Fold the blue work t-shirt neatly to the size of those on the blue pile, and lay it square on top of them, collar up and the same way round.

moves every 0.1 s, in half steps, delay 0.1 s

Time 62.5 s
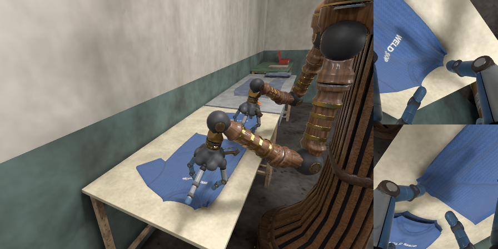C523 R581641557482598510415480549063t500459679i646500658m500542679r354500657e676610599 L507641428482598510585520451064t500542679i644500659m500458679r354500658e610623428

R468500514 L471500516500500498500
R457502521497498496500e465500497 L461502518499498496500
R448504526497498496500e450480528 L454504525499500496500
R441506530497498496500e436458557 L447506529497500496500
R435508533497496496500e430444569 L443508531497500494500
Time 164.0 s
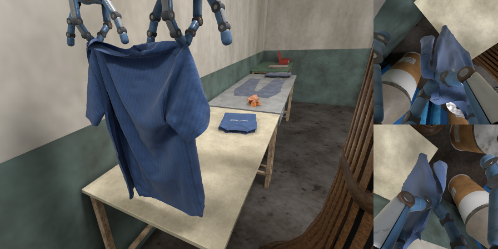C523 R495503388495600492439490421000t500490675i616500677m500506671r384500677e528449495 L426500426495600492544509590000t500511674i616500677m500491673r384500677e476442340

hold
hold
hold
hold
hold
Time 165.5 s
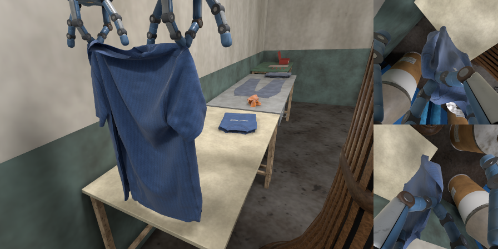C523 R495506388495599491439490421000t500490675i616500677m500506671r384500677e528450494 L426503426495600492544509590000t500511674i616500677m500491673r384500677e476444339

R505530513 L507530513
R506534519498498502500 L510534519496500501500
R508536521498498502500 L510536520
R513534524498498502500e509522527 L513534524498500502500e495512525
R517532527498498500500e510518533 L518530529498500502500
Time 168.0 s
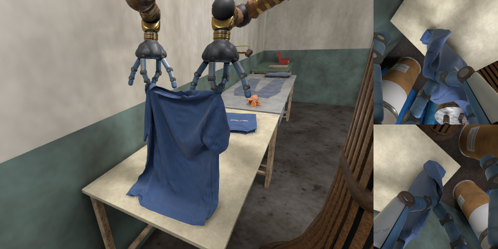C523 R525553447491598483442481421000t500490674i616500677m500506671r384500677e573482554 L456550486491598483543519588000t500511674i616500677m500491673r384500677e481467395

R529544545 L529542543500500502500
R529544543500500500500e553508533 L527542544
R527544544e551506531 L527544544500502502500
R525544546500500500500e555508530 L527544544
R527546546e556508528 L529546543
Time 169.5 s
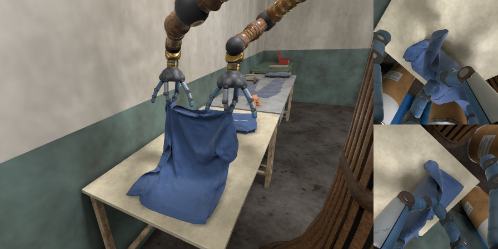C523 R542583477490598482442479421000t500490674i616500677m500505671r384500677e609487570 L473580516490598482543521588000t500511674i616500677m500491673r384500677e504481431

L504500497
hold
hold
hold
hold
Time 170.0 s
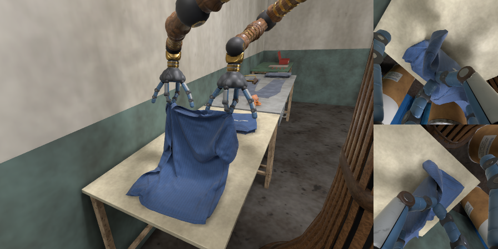C523 R542584478490598482442479421000t500490674i616500677m500505671r384500677e609487570 L473581516490598482543521588000t500511674i616500677m500491673r384500677e505481431

hold
R501498496 L500496492
R499498494 L500496488
hold
hold
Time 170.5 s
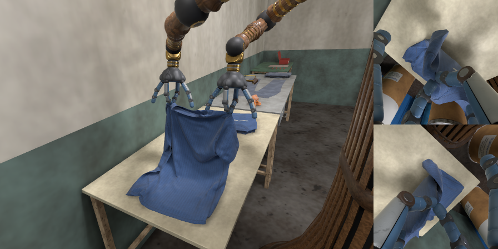C523 R541584477490598482442479421000t500490674i616500677m500505671r384500677e608487570 L473580515490598482543521588000t500511674i616500677m500491673r384500677e504481429

R501498496
hold
hold
hold
hold
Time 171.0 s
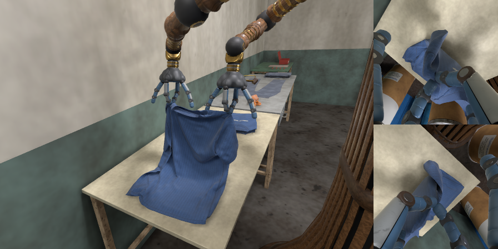C523 R541583477490598482442479421000t500490674i616500677m500505671r384500677e608487570 L473581515490598482543521588000t500511674i616500677m500491673r384500677e504481430

hold
hold
hold
hold
hold
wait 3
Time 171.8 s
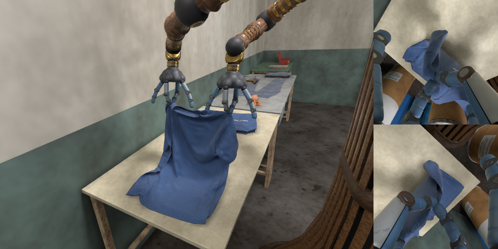C523 R541583477490598482442479421000t500490674i616500677m500505671r384500677e608487570 L473581515490598482543521588000t500511674i616500677m500491673r384500677e504481430

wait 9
R501498494 L501496494 B500499500
R500498492 L498496492 B500498500
R498498492 L498498490 B500497501
R498500490 L500498490 B500496500
R498500488 L498498488 B500495500
R496498489 L497498486 B500495500
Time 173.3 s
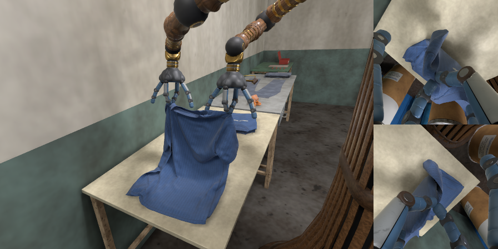C523 R541584477490598482442479421000t500490674i616500677m500505671r384500677e608488571 L472580515490598482543521588000t500511674i616500677m500491673r384500677e503481429

R495498485 L497496484 B499494500
R495498483 L495496483e496494503 B499493500
R496498480 L494496481 B500492500
R494498481 L494496481 B500491500
R492500481 L494498479 B500490500
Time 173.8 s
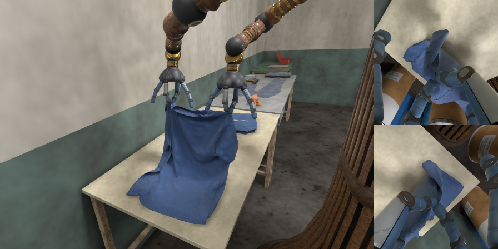C523 R541583477490598482443479421000t500490674i616500677m500505671r384500677e606490572 L472580515490598482543521588000t500511674i616500677m500491673r384500677e502481429

R492500481 L492498477 B500490500
R492498479 L492498477 B499489500
R491498475 L491498475 B499489500
R491498473 L491498475 B500488500
R491498473 L491498473 B500487500
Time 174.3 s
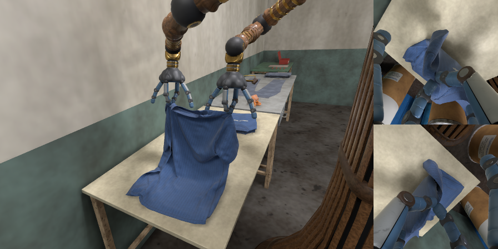C523 R541584477490598482443479421000t500490674i616500677m500505671r384500677e604493574 L472580515490598482543521588000t500511674i616500677m500491673r384500677e501481429

R489498474 L488498472 B499487500
R489498474 L491498473 B499486500
R488498472 L488496472 B499486500
R488500472 L488496472498500500500e494494489 B500485500
R488500470 L488498470e493494487 B500485500
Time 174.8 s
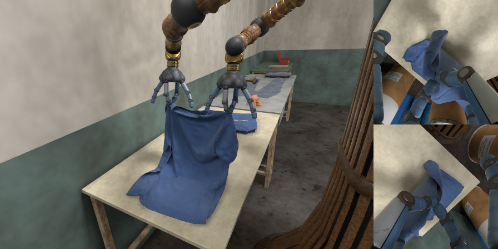C523 R541583477490598482443479421000t500490674i616500677m500505671r384500677e601495577 L472580514490598482543521588000t500511674i616500677m500491673r384500677e501481429

R488498470 L486498470e493498483 B499485500
R486498470 L486498468 B499484500
R488498468e472504481 L488496468 B499483500
R488498468e472504479 L490498467 B499484500
R488498468e473506479 L488498468 B499484500
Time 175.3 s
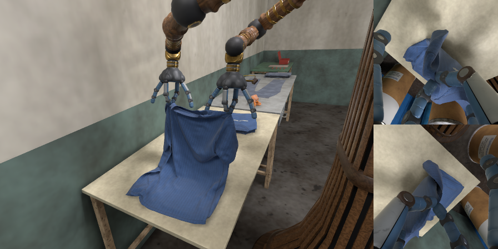C523 R541584477490598482443480421000t500490674i616500677m500505671r384500677e598497579 L472580514490598481543521588000t500511674i616500677m500491673r384500677e502481429

R485500466e475508478 L485498466 B500483500
R486500468e475508476 L486498468 B500483500
R486498470e475506478 L486498468 B499483500
R486498470e477506478 L486498468 B499483500
R488498468e477506476 L486496468 B499483500
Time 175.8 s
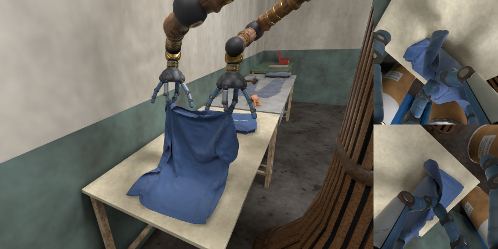C523 R541584477490598482443480421000t500490674i616500677m500505671r384500677e596500581 L472581514490598481543521588000t500511674i616500677m500491673r384500677e504481429

R488498468e477504476 L488496470 B500483500
R488498468e477506476 L488498468 B500483500
R486500468e479506476 L486498468 B499484500
R486500470e479504476 L486498470 B499484500
R488498470e479502477 L488498470 B499484500
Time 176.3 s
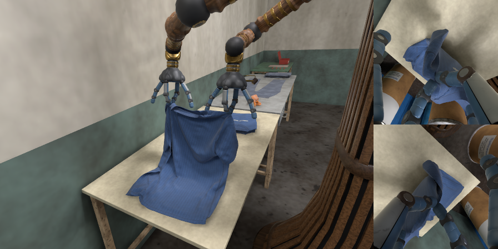C523 R541584477490598482443480421000t500490674i616500677m500505671r384500677e593501582 L472580514490598481543521588000t500511674i616500677m500491673r384500677e506481430

R488498472e479504477 L490498469 B499484501
R488498472e481504477 L488496472 B499484501
R488498472e481502477 L489496474 B500485500
R489498474e484502479 L489498474 B500485499
R491498473e484502479 L489500474 B499486500
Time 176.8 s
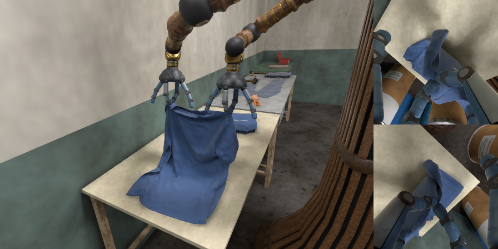C523 R541584476490598482443480421000t500490674i616500677m500505671r384500677e592502582 L472580514490598481543521588000t500511674i616500677m500491673r384500677e508481431

R492498477e486502480 L489498476 B499486500
R491498475e486502480 L491496475 B500487500
R492498477e486500480 L494496477 B500487500
R492500479e486500482 L492498477 B499488500
R492498479e489500484 L492498479 B499488500
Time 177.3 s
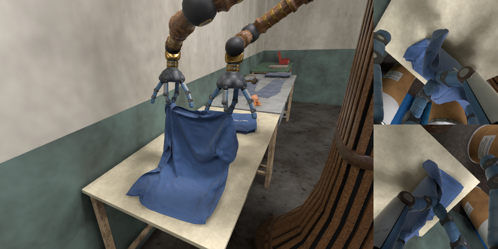C523 R541584477490598482443480421000t500490674i616500677m500505671r384500677e591503583 L472580514490598481543521588000t500511674i616500677m500491673r384500677e511480432

R494498481e489500484 L494498481 B500489500
R495498483e489500486 L494496481 B500490500
R495498483e489500486 L493498483 B499491500
R493498485e491500487 L493498485 B499491500
R495498487e494500489 L497498486 B500492500
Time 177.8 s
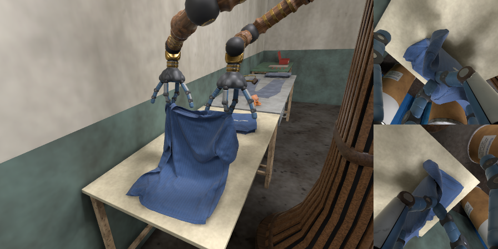C523 R541584476490598482443480421000t500490674i616500677m500505671r384500677e591503583 L472581514490598481543521588000t500511674i616500677m500491673r384500677e513480433

R498498488e494500489 L498496488 B500493500
R498498490e494498491 L498496490 B500493500
R498498490e495498493 L498498490 B500494500
R498498492e495500493 L498498492 B500495500
R501498494e497500494 L501498494 B500496500
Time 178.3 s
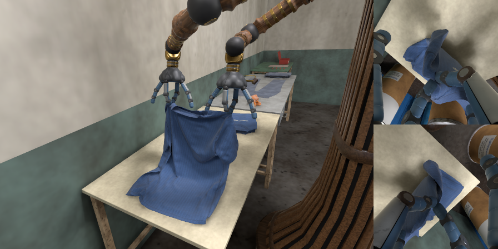C523 R541583477490598482443479421000t500490674i616500677m500505671r384500677e590503584 L472580514490598481543521588000t500511674i616500677m500491673r384500677e514480433

R501498496e497498496 L501496496 B500497500
R501498496 L502498498
L502498498 B500499500
R502498500
hold
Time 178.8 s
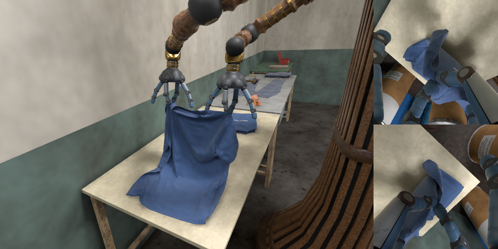C523 R541583476490598482443480421000t500490674i616500677m500505671r384500677e590503584 L472581514490598481543521588000t500511674i616500677m500491673r384500677e515480433

hold
hold
hold
hold
hold
Re496504501 Le499506506
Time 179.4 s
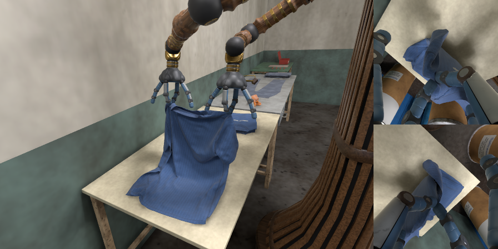C523 R541583476490598482443479421000t500490674i616500677m500505671r384500677e590503584 L472580514490598481543521588000t500511674i616500677m500491673r384500677e515480433

hold
Re496510503 Le499510506
R502496502e496512503 Le497512507
Re494512503 Le497514505
Re494510503 L504494501e497512505
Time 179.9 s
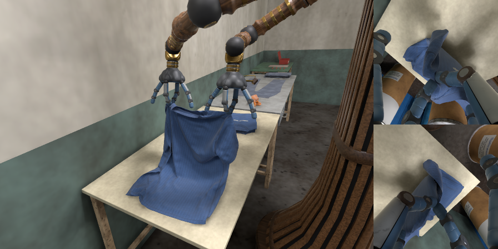C523 R541583477490598482443479421000t500490674i616500677m500505671r384500677e589505584 L472581514490598481543521588000t500511674i616500677m500491673r384500677e514482432

Re494514503 Le497514505
Re494514503 Le497514505
Re493516503 Le497516505
Re493516503 Le495518505
Re493518503 Le495518505
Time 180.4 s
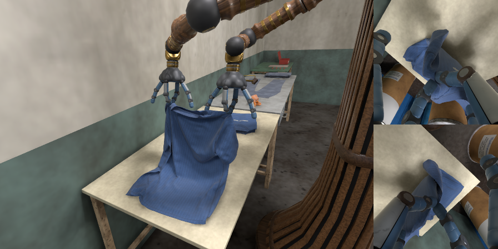C523 R541583476490598482443479421000t500490674i616500677m500505671r384500677e588510585 L472580514490598481543521588000t500511674i616500677m500491673r384500677e513486431

Re493520503 Le495518505
Re493520503 Le495520505
Re490520502 Le497522505
Re490520502 Le495522505
Re490522502 Le495522505
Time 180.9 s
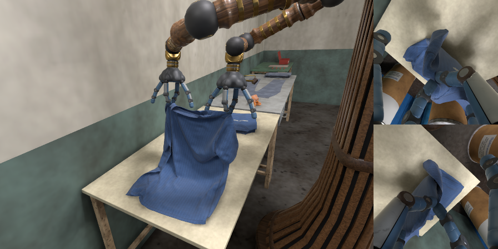C523 R541583477490598482443479421000t500490674i616500677m500505671r384500677e586516586 L472580514490598481543521588000t500511674i616500677m500491673r384500677e511491429

Re490522502 Le495522505
Re490524502 Le497522505
Re490524502 Le497522505
Re490522502 Le497524507
R504496499e492522500 Le497524507
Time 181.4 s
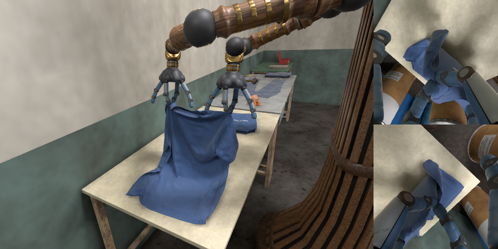C523 R541583477490598482443479421000t500490674i616500677m500505671r384500677e583522587 L472580514490598482543521588000t500511674i616500677m500491673r384500677e510497428

Re492520500 Le497522507
Re492520502 Le497520507
Re492520502 Le497522507
Re492520502 Le497522507
Re492520502 Le497522507
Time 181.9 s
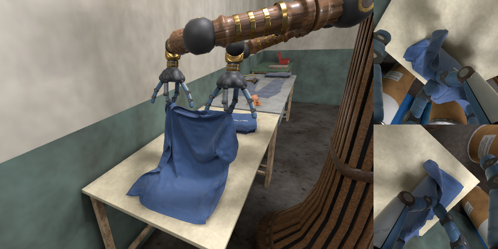C523 R541583476490598482443479421000t500490674i616500677m500505671r384500677e580528587 L472580514490598482543521588000t500511674i616500677m500491673r384500677e509502427

Re492520502 Le497522507
Re492522500 Le498522509
Re492522500 Le498522509
Rt500517489e492522500 Le498522509
Re492522500 Le500522508
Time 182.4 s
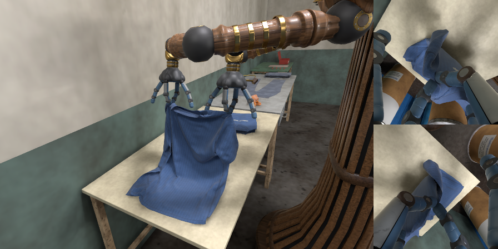C523 R541583476490598482443479421000t500490675i616500677m500505671r384500677e578533587 L472580514490598482543521588000t500511674i616500677m500491673r384500677e508508427

R504500501m500480485e492522500 Le500524508
Re492520500 Le500524508
Rt500516489e494520499 Le500522508
Rm500481486e494518499 Le500520508
Re496516499 Le500518510
